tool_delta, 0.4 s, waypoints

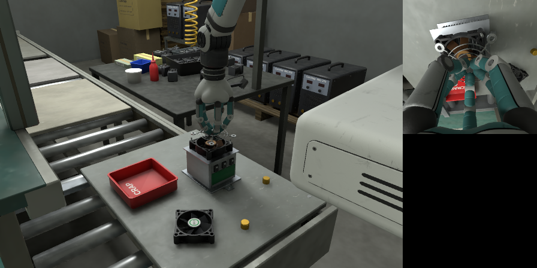R 32 396 835, 0 100 0, -43 0 -90, 12, tips 0 -13 147, 12 -4 146, 9 11 147, -9 12 147, -14 -4 147. Base. Camera 566, 0 44 90, 100 1 0

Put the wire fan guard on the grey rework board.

R580528490501500499488t500511494i488504492m490488491r511485490l517506490 B500500500
